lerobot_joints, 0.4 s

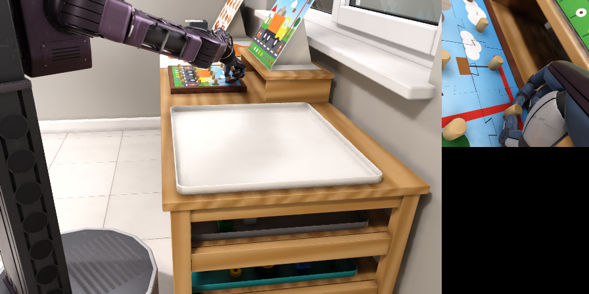R joints 68 12 -73 58 38 -58 45, 671 -23 764, 5 -1 -100, 99 10 5, 3, tips 15 27 90, 16 48 91, 6 37 54, -8 35 48, -18 34 44. Torso joints 556. Base. Camera -319 -987 1161, 63 65 -43, 72 -69 2
{"j1.pos": 67.7, "j2.pos": 12.3, "j3.pos": -72.9, "j4.pos": 57.9, "j5.pos": 37.9, "j6.pos": -58.0, "j7.pos": 45.1, "grip.pos": 3, "thumb_x.pos": 15.0, "thumb_y.pos": 27.2, "thumb_z.pos": 90.2, "index_x.pos": 15.7, "index_y.pos": 47.8, "index_z.pos": 91.4, "middle_x.pos": 5.6, "middle_y.pos": 37.3, "middle_z.pos": 54.1, "ring_x.pos": -8.2, "ring_y.pos": 35.4, "ring_z.pos": 48.3, "little_x.pos": -18.2, "little_y.pos": 34.3, "little_z.pos": 43.8, "t1.pos": 555.8, "forward.pos": 0.0, "left.pos": 0.0, "turn_left.pos": 0.0}

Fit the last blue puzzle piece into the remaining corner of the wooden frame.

{"j1.pos": 67.7, "j2.pos": 12.4, "j3.pos": -72.9, "j4.pos": 57.9, "j5.pos": 38.0, "j6.pos": -57.8, "j7.pos": 44.9, "grip.pos": 17, "thumb_x.pos": 13.8, "thumb_y.pos": 19.0, "thumb_z.pos": 90.2, "index_x.pos": 14.6, "index_y.pos": 57.4, "index_z.pos": 91.7, "middle_x.pos": 5.6, "middle_y.pos": 36.3, "middle_z.pos": 58.1, "ring_x.pos": -8.2, "ring_y.pos": 34.4, "ring_z.pos": 51.3, "little_x.pos": -18.1, "little_y.pos": 33.3, "little_z.pos": 46.8, "t1.pos": 555.8, "forward.pos": 0.0, "left.pos": 0.1, "turn_left.pos": 0.0}
